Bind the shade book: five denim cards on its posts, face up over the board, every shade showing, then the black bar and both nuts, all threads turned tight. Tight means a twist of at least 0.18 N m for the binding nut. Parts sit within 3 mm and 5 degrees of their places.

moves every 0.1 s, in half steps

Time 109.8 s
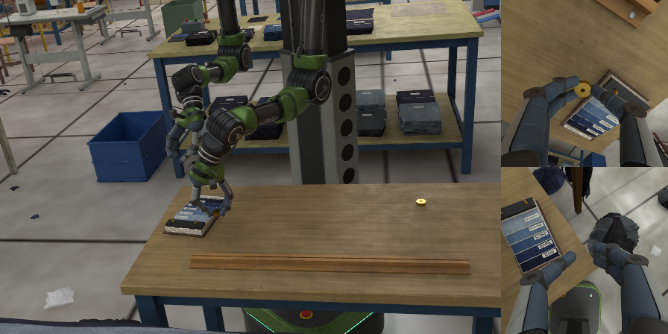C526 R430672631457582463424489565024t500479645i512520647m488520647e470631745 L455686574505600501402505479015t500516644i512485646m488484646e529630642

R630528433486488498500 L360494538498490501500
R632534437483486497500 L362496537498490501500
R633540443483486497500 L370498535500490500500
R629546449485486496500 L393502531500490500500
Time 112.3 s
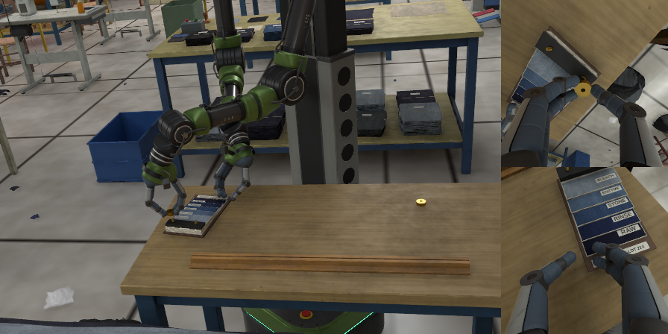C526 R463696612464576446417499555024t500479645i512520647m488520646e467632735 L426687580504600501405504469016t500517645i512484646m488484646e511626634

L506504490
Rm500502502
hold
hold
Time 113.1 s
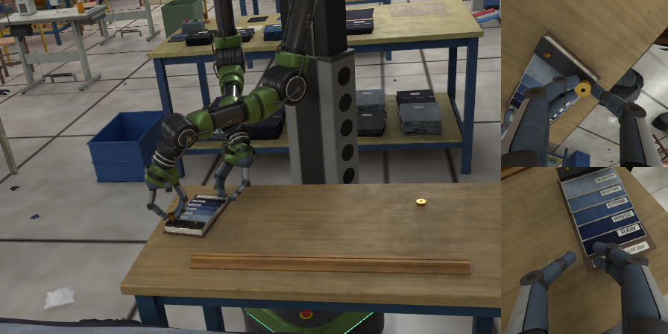C526 R463696612464576446417499555024t500479645i512520647m488520646e467632735 L427689579502600501405503470016t500517645i512484646m488484646e512626634

L502512499
L502510499
L502508499
hold
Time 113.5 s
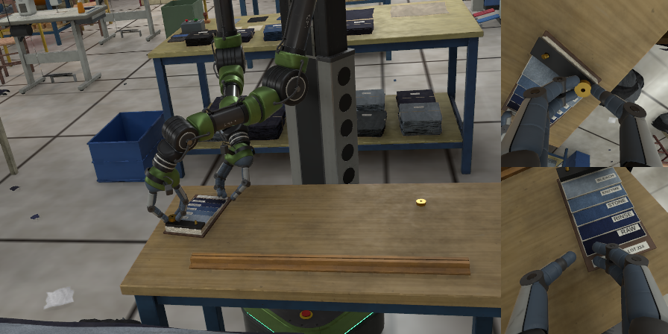C526 R463696612464576446417499555024t500479645i512520647m488520646e467632735 L427691579502600501405502470016t500517645i512484646m488484646e512626634

L501500502
Rm500504502
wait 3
L501500502500542500500
L502500504499586498500
L502500504500624500500
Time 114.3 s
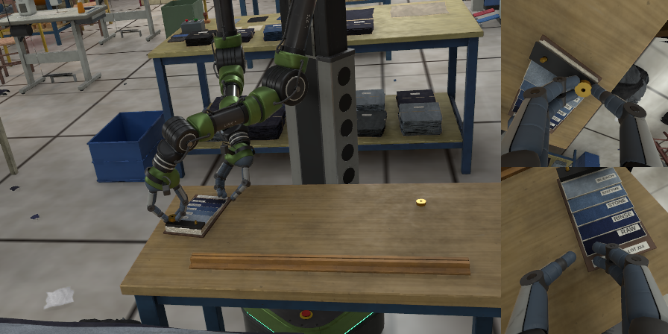C526 R463696612464576446417500555024t500479645i512520647m488520646e467632735 L427691579503600500401503486016t500517645i512485646m488484646e511625633

L502500504502642499500t500493497m500506498
L502500504503650501500t500491497i500504499m500507498
L502500504503654501500t500490496
L502500504503654501500i500505499
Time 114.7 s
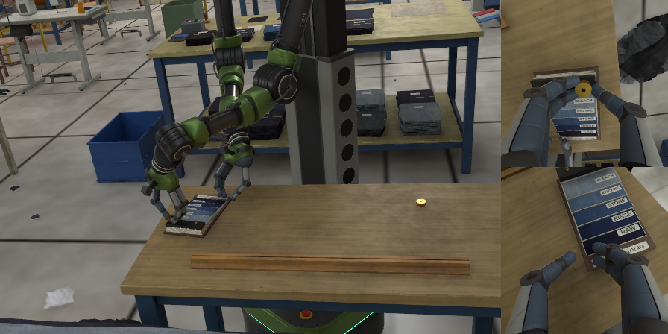C526 R463696612464576446417500555024t500479645i512520647m488519646e467632735 L427691579503600497419504558015t500517645i512485646m488485646e505621625

Rm500505503 L504500503504654500500
L504498503504654498500t500491497m500508497
L505498502504652498500
Rm500505502 L505498502503652496500
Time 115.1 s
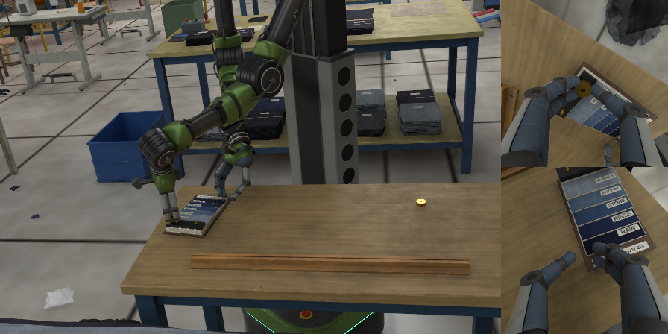C526 R463696612464576446417500555024t500479645i512520647m488520647e467632735 L427691579500600495488505599015t500517644i512485646m488485646e494612617

L504498500503652496500
L504498500503654496500
L504498500503654496500
Rm500505502 L504498498501654497500
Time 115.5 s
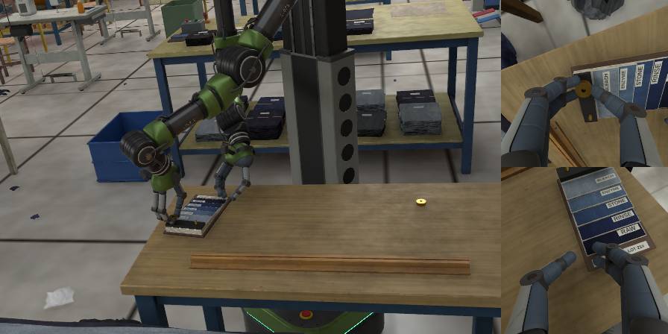C526 R463696612464576446417500555024t500479645i512520647m488520647e467632735 L427691579497600497564504577015t500517645i512485646m488485646e483602614

L504498498500652496500
L503498496500652496500
L503498496498652496500
L501498497498654496500
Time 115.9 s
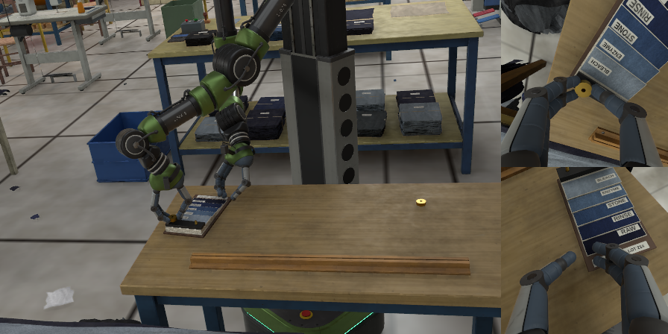C526 R463696612464576446417500555024t500479645i512520647m488520647e467632735 L428691579496600500600504507015t500517645i512485646m488485646e481604619

Rm500505501 L500498496496654497500
L500498496496654497500
L500498496496654497500
Rm500505502 L498498496497654499500
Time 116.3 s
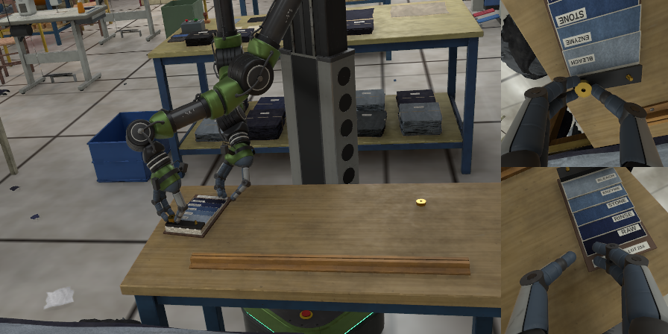C526 R463696612464576446417500555025t500479645i512520647m488520646e467632735 L428691579497600503573504432015t500517645i512485646m488485646e490614628

L498498496497654499500
L497498499497654499500
L497500499496654500500
L497500499496652502500
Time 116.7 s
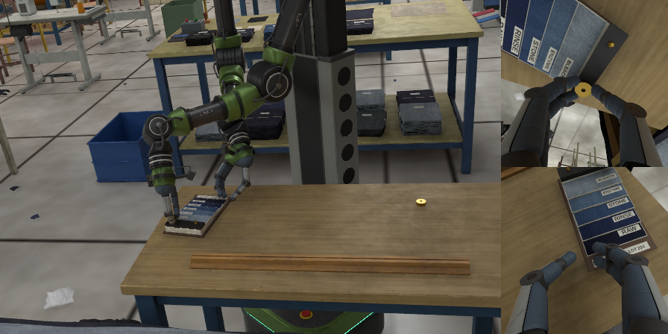C526 R463696612464576446417500555025t500479645i512520647m488520646e467632735 L427691579501600504499504400015t500517645i512485646m488485646e502622634

L497500499496646502500
L497498499496610502500
L499498498496566502500
hold
